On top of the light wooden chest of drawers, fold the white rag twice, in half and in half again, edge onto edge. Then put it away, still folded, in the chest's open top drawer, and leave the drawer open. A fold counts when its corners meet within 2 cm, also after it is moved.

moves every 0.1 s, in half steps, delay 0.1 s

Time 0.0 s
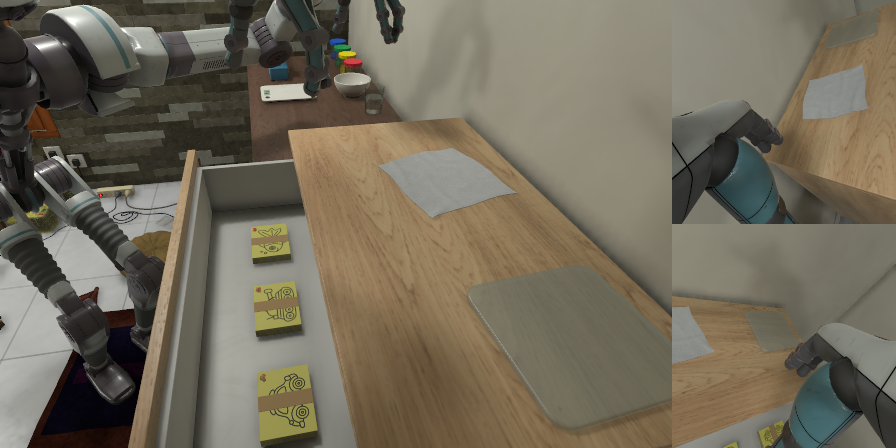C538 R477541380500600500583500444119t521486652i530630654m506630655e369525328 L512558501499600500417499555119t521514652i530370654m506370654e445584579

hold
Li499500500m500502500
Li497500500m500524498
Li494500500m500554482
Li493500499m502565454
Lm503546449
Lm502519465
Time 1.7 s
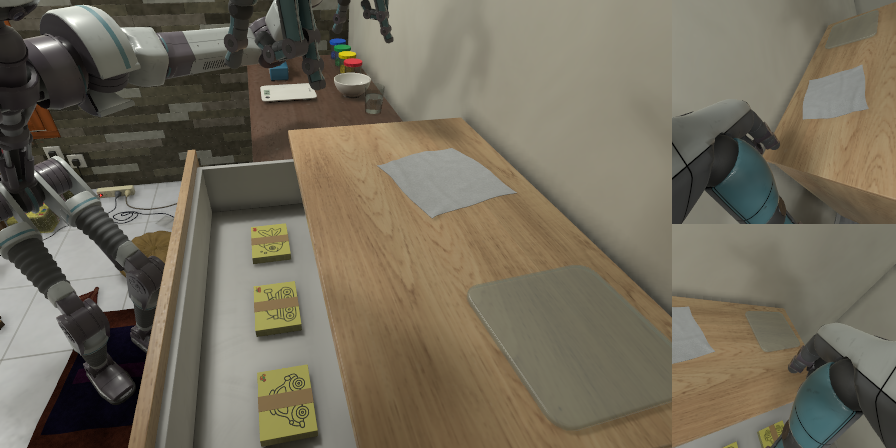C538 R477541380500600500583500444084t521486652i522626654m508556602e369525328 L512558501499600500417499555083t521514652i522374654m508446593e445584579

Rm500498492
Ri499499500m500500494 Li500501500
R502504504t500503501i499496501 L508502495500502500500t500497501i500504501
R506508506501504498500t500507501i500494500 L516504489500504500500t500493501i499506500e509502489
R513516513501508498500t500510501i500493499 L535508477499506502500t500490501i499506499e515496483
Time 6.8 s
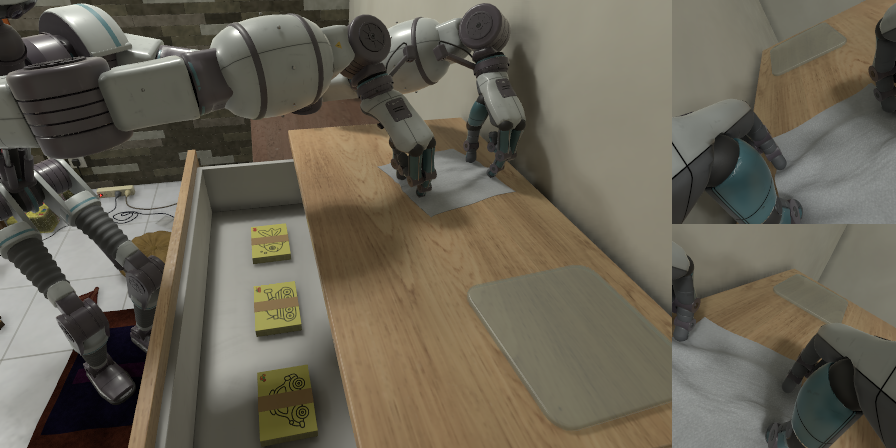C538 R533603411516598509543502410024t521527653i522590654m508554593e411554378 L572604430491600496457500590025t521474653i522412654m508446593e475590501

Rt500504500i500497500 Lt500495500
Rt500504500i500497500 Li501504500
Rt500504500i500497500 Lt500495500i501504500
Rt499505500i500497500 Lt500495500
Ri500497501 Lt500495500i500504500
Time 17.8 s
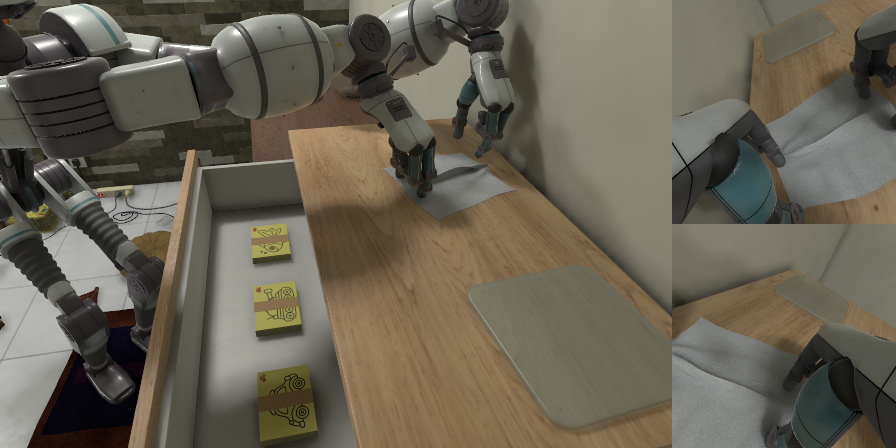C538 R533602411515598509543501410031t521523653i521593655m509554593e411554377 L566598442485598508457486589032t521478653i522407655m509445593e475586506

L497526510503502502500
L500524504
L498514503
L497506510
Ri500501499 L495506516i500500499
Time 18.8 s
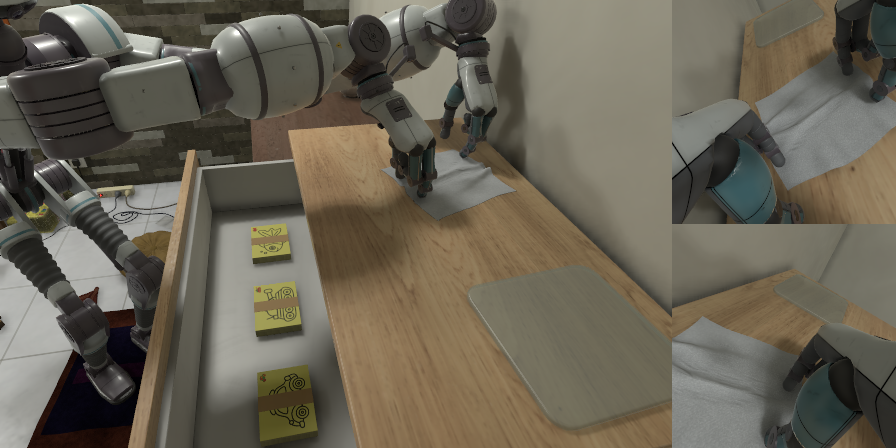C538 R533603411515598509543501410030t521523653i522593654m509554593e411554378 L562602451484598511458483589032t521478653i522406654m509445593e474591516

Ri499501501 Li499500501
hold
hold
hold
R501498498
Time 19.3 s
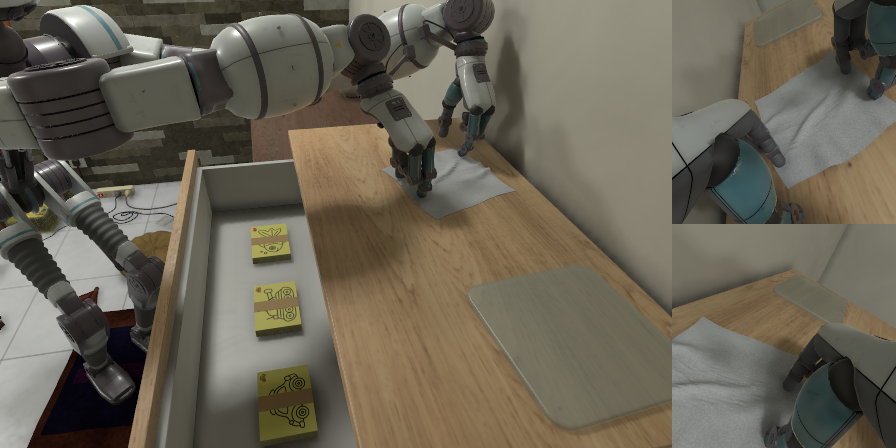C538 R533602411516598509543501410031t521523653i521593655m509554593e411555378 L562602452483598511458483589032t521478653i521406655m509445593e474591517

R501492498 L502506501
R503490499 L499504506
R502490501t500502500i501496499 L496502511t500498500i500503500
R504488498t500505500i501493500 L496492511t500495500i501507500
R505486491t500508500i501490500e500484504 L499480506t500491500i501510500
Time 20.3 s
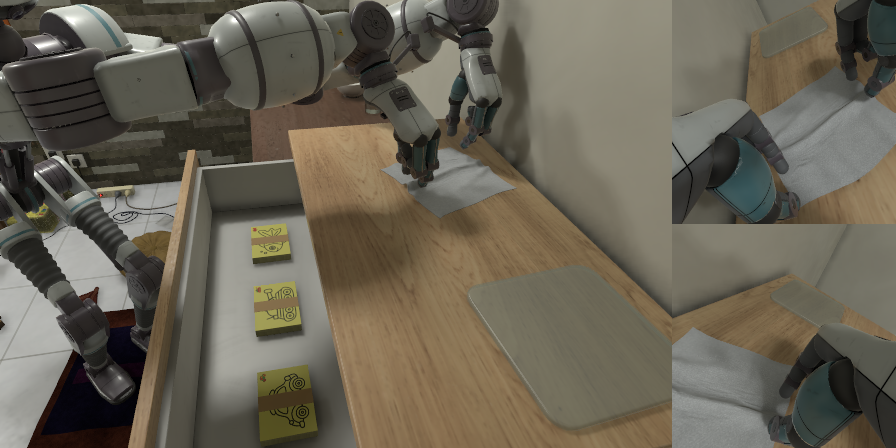C538 R534597409515598509543502410012t522535653i523581655m509554593e410552378 L564598447485599507458487590013t522466653i523419655m509445593e474588513

R502498501t499500500i500499500m499500500 L527502439486500492500t500497500i500502500m500500501
Rt500501500i500499500 L523500446488498493500t501487496i502511496m500500498
Rt501507499i501494499m500500498 L517502459491498495500t499501501i499496501m500500501
R500502500t500500501i500502500m500500501 L512502477495500497500t499505502i499492502m500500501
R500502500
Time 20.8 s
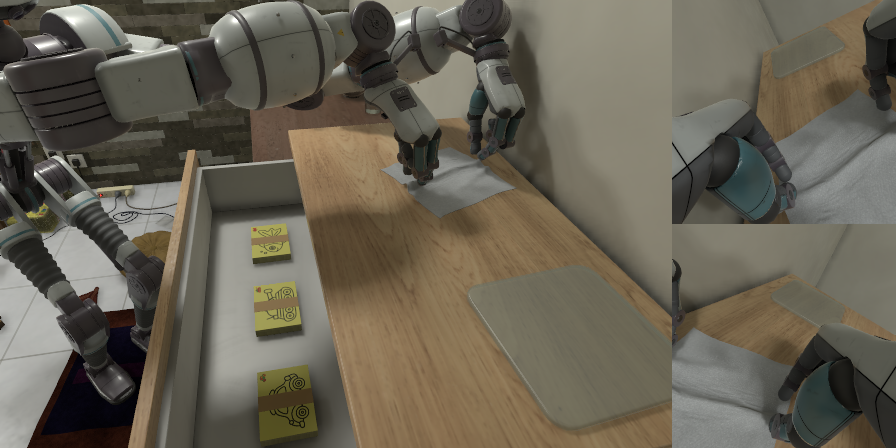C538 R534597410515598509543502410003t522541652i524574654m508554591e411552378 L571599431490599496457499590001t522457652i524427653m509446592e475587501

Rt499496501
hold
Rt500498500i499502501 Lt500501500
R502500501500498500500t500495500i499505500 L499502502500498500500t500504500i499496500
R503502502499496502500t500492500i499508500 L500502504500496500500t500508500i499492500
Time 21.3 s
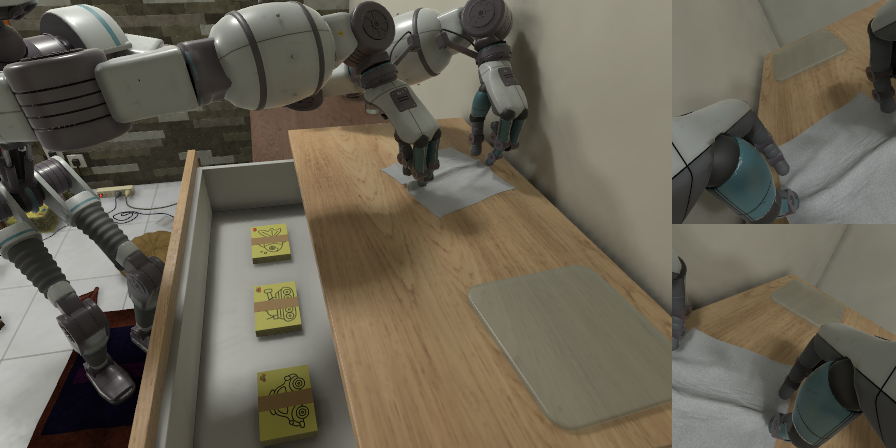C538 R534598410515598509543502410011t521536653i523580655m508554593e411552378 L572599431491599496457500590010t521463653i523421655m509445593e475587502

R502504504499494502500t500492500i499508500 L499502509499494502500t501509500i499491500
R501504505499492502500t500494500i499506500 L497504510499492502500t500506500
R502504504500490500500 L498504508499490502500t500503500
R504504505500490500500 L498504508499492502500
R505508503499492502500 L499506506499494502500
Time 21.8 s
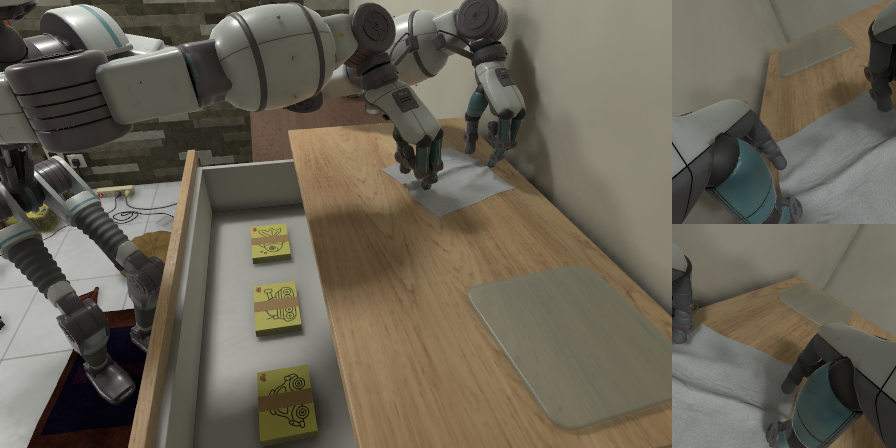C538 R535598411513599510549502413024t521527653i522589655m508554593e411553378 L571600433490599494451500587024t521473653i522411655m509445593e475590505

R503510502 L499512506500494500500
R501516503500498500500 L500518504
R500520500 L499520502
R501518498 L499516497
R501512498 L501512498
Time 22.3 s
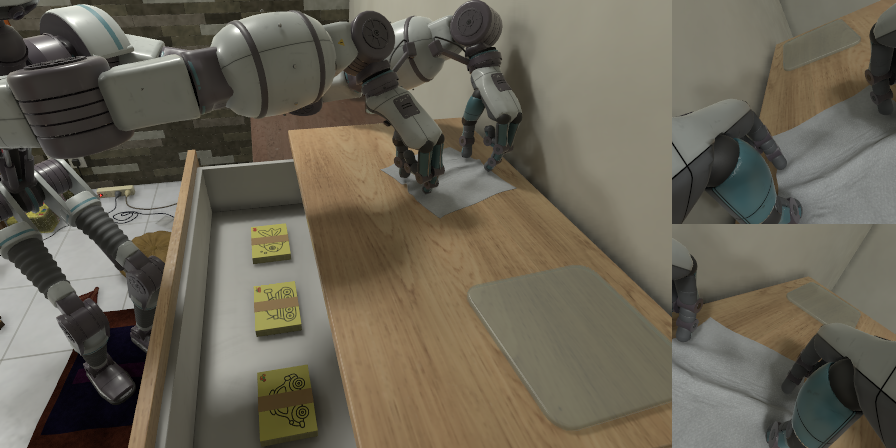C538 R535602411512599510552502415024t521527653i522589655m508554593e411555377 L571603434490599494448500585024t521473653i522411655m509445593e474594508

R499508502 L500508500
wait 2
Lt501501500i499500500
Rt500504500i500498500 Lt501498500i500502500
Rt500507500i500495500 Lt501495500i501505500
Li501505500
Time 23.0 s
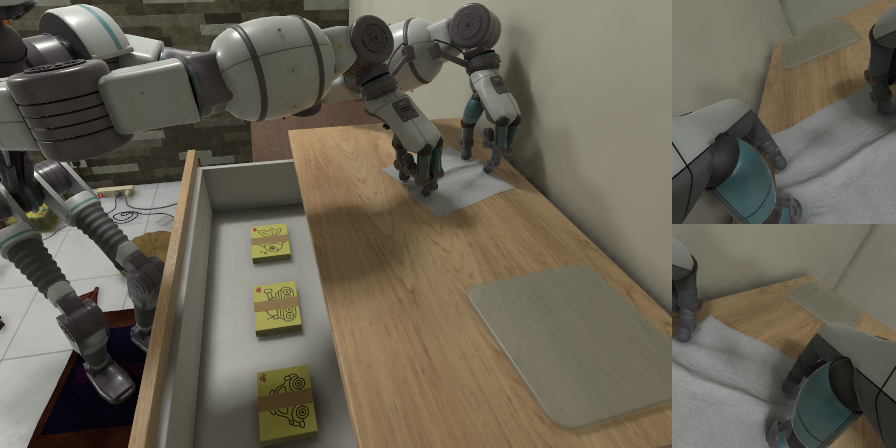C538 R535602411513599509552501415021t522530654i522588655m508554593e411555377 L570604434490599494448500585022t521471653i522413655m509445593e474594507

Rt500506500i501495500 Lt500495500i500505500
Rt500505500i501495500 Lt500496500i500505500
Rt500505500i501495500 Lt500496500i500505500
Rt499505500i500495500 Lt500496500i501506500
Rt499505500i500495500 Lt500495500i501506500
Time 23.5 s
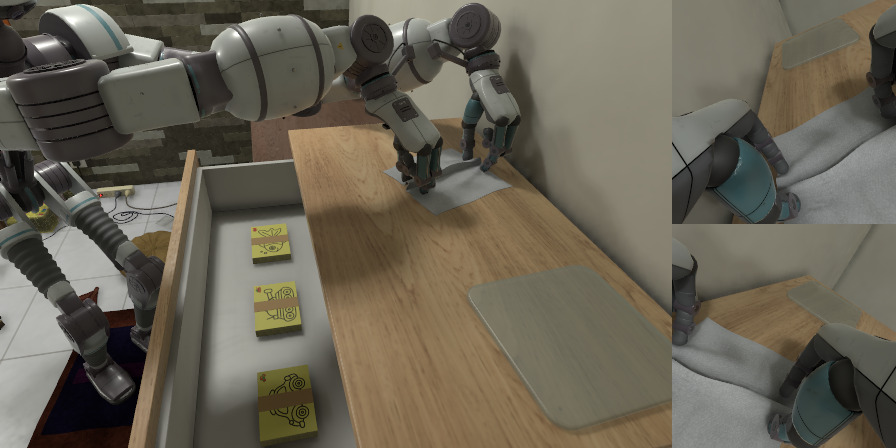C538 R535602411513599510552502415011t522536654i523581655m508554593e411555377 L570604434490599494448500585013t522466653i523420655m509445593e474594508

Rt499506500i500495500 L503510499t500495500i501506500
Rt500506499i501495500 Lt500495500i501506500
Rt500507499i501495500 Lt500495500i501506500
Ri501495500 Lt500495500i501506500
Rt499504500i500495500 Lt499494500i500506500
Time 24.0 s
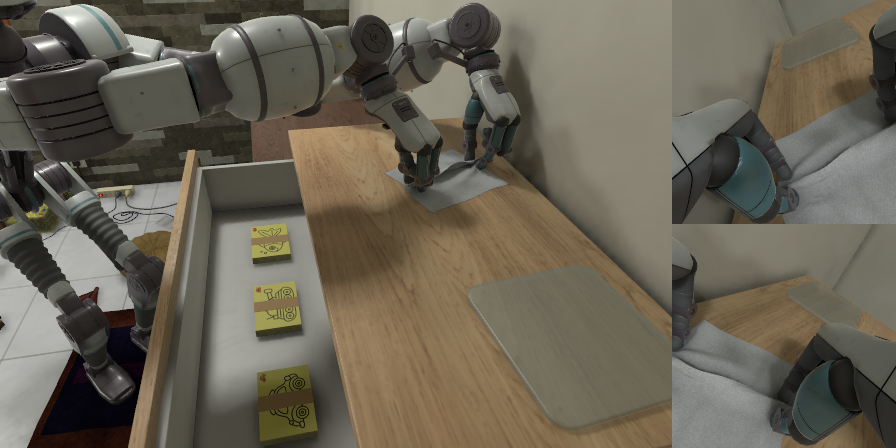C538 R535603411513599510552502414000t522545653i524574655m508554593e411555377 L570604434490599494448500585002t522459654i525429655m509445593e474594508

Rt499503500i500495500 Lt499494500i500506500
Rt499504500i500494500 Lt500494499i501506499
Rt500504500i501494500 Lt500494499i501506498
Rt500504500i501494499 Lt500496500i501505499
Rt500505500i501493498 Lt501486495i502513495m500500498
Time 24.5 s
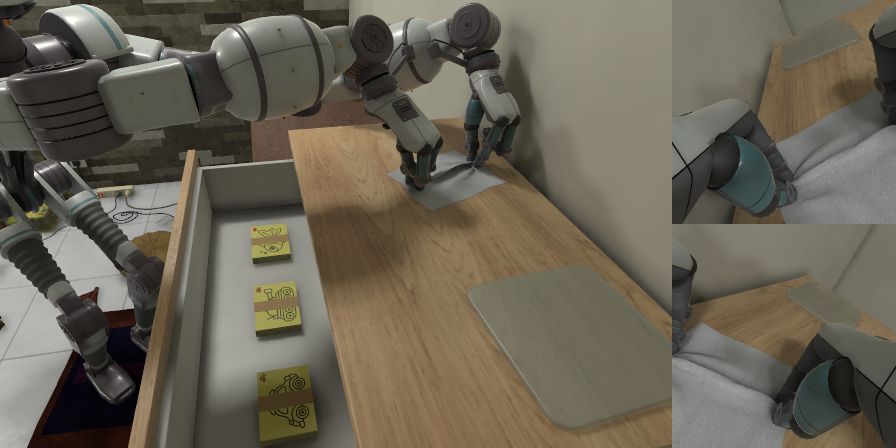C538 R535602411513599509552501415000t521548654i525568656m508554593e411555377 L570604434490599494448500585000t521454654i525434655m509445593e474594508

Rt500502499i501496499 Lt503473489i505527488m500501496
Rt501516494i503482494m500500498 Lt505462482i508538480
Rt503529488i506468487m500499496 Lm500500496
Rt505539481i508460479 Lm500500496
Rm501500496 Lm500500496
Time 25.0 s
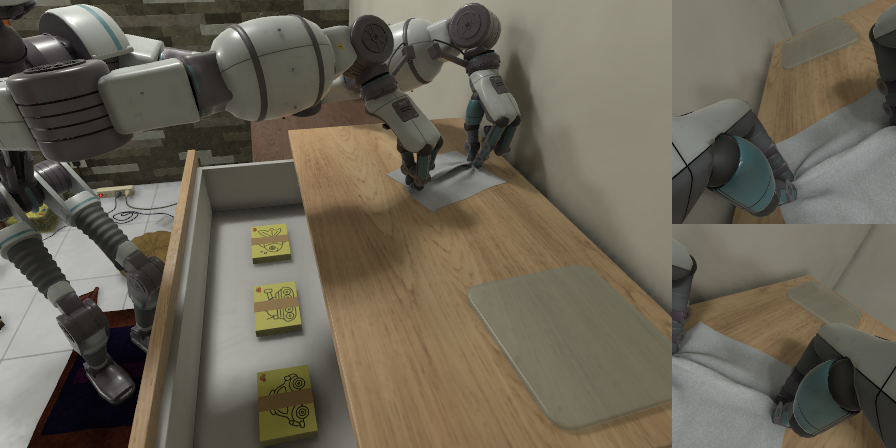C538 R535602411513599510552502415000t522548654i525565655m508553590e411555377 L570604434490599494448500585000t522454653i525435655m509446587e474594508

Rm501500496 Lm500500496
Rm500500496 Lm500500496
R503508499m500500496 Lm500500496
Rm500500496 Lm500500496
Rm500500496 Lm500499497
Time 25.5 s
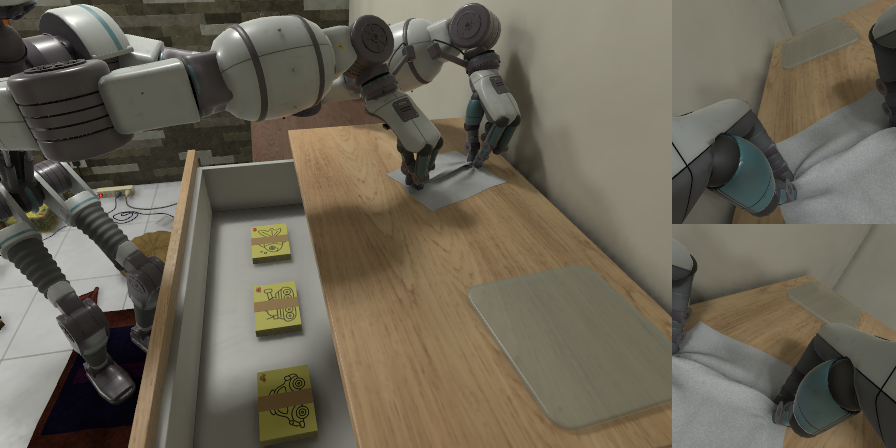C538 R535603411513599510552502415000t521548654i525565655m509554583e411555377 L570604434490599494448500585000t522453653i525435655m509446581e474594508

Rm500500496
Rm500501497 Lm500499499
Rt506539482
Rm500502499
hold
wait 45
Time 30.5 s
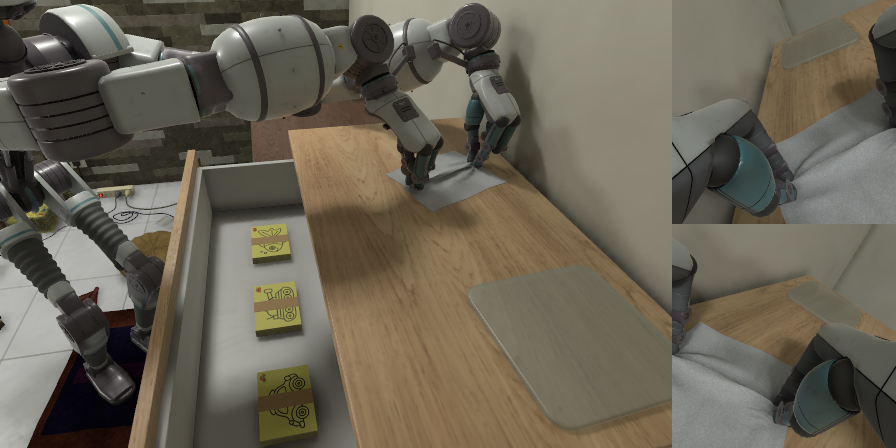C538 R535603411513599510552502415000t520549653i525565655m509556579e411555377 L570604434490599494448500585000t522454653i525435655m509445579e474594508

R498500499 L501500498
R496490500 L497490501
R491474499498500499500e494476494 L491474499e499498502
R485456502 L485456502e503484507
R480442502 L480442502e502476508
R480440502 L479438504e503474507
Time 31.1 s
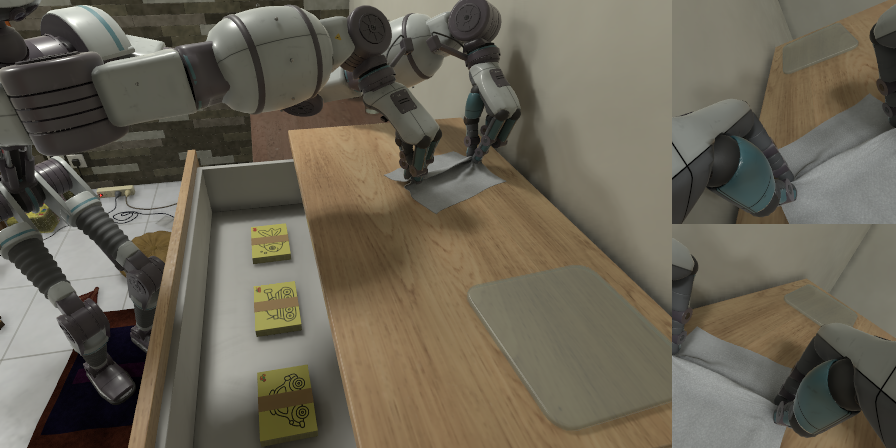C538 R533598411513599509552501415000t520549653i525565655m509556579e410551376 L569599434490599494448500585000t522453653i525435655m509445579e474593508

R474448505502504501500 L474448501499504502500
R463456508502508501500 L469458498502508501500
R447468515505514503500 L456466495505514503500
R431474517507520504500 L444474492507520504500
R421482523509524505500e482476475 L436484490510524503500
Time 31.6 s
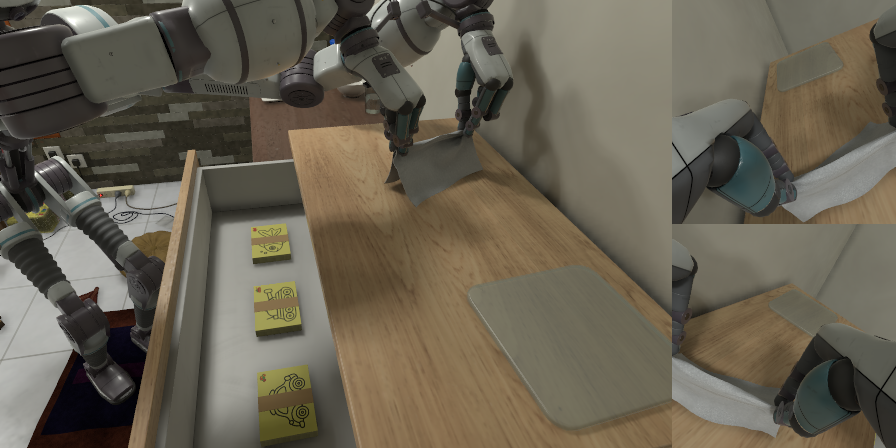C538 R524584413514599510547503412000t519549653i525565655m509556579e406544371 L561586434489599496453498588000t522453653i525435655m509445579e475588509

R417490525510526506500e476456478 L434490489511526504500
R421492523510524506500e480458483 L437492488510526506500
R429492518508522507500e480464486 L443492490509524505500
R447494515506518506500e486468496 L458496492507518504500
R466498510504512505500e490474501 L475500495505510503500
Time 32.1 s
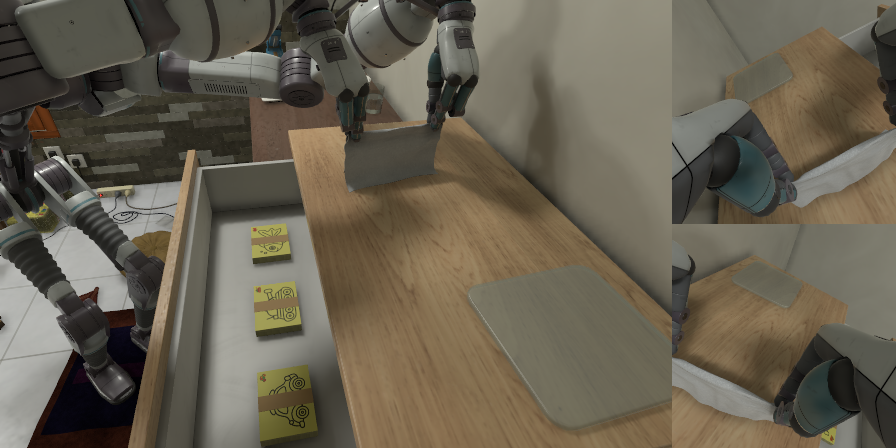C538 R501580420514598515525511404000t519549653i525565655m509556579e400533364 L543581431487599508476489596000t522453653i525436655m509445579e475588509

R485500505e495486501 L489502498
L498500499501502503500
R500500500501500503500
hold
hold
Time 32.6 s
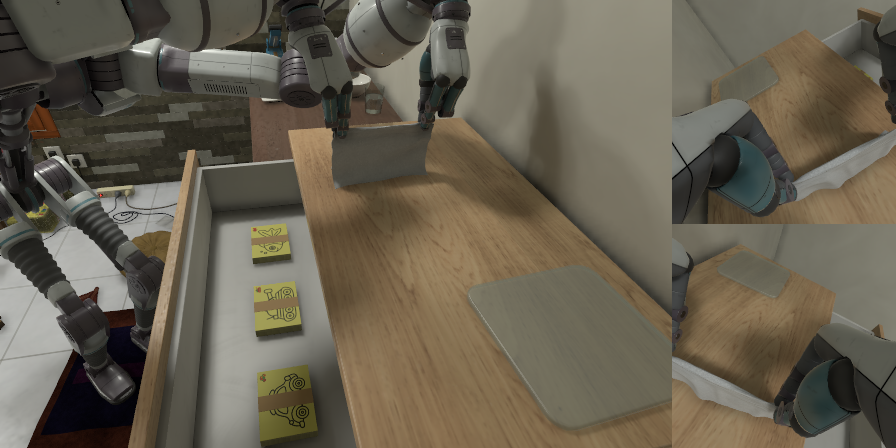C538 R498580420512598516521513403000t519549653i525565655m509556579e399531365 L540581430485598510479487597000t522453653i525436655m509445579e475588508

hold
hold
hold
hold
hold
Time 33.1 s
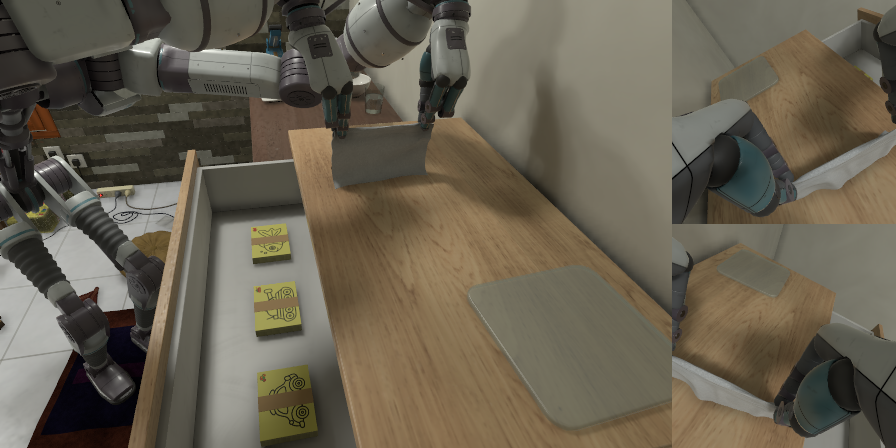C538 R498580421512598516521513403000t519549653i525565655m509556579e399531365 L540581430485598510479487597000t522453653i525436655m509445579e475588508

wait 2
R499490506 L499490506e501486514
R497478512 L497478512e500476523
R495470516 L497470517e500474519
R496472514 L496472514
R499484506 L498484508
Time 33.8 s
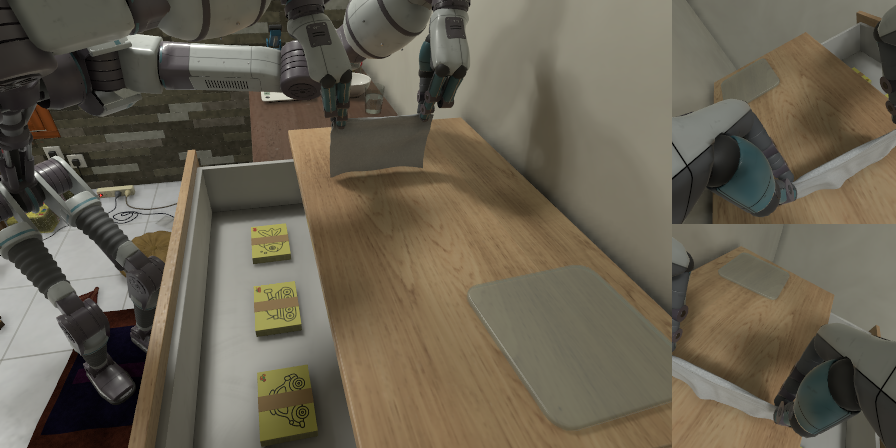C538 R498575423512598516521513403000t519549653i525565655m509556579e399529366 L540577433485598510479487597000t522453653i525436655m509445579e475584511

hold
hold
L501500498
hold
hold
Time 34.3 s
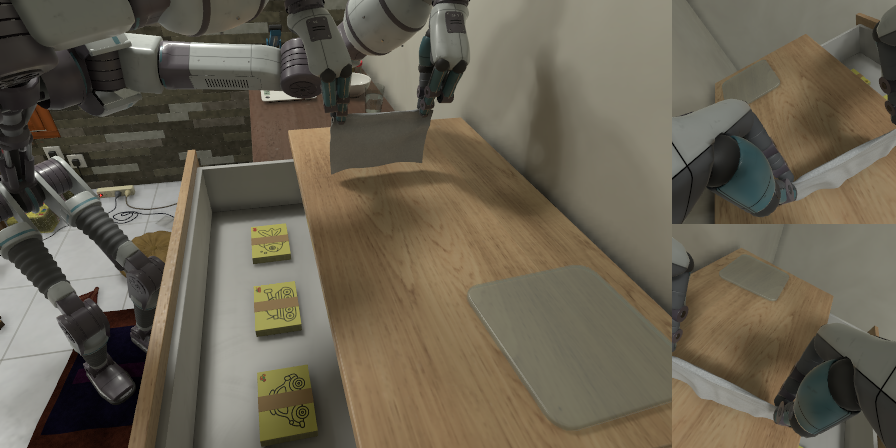C538 R498574423512598516521513403000t519549653i525565655m509556579e399528367 L540575433485598510479487597000t522453653i525436655m509445579e475582511

hold
hold
hold
hold
hold
